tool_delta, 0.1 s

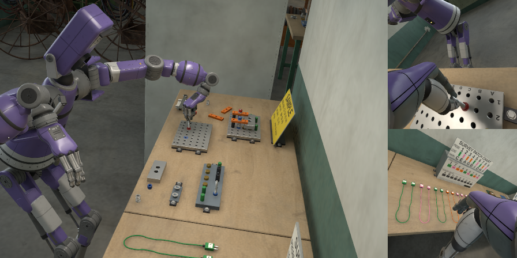R -307 636 872, 0 100 0, 76 0 -65, 96, tips 15 -12 123, 21 106 124, 4 106 125, -13 107 122. L 40 870 1693, 1 100 -1, 82 0 58, 0, tips 16 -38 124, 18 -56 125, 6 -44 70, -10 -41 61. Base. Camera 954, 3 48 88, 100 -7 0

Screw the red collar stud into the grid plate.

R500500500500500500500t500500500 L500499499501501550501t501486495i501514494m500500498r500500498 B500500500
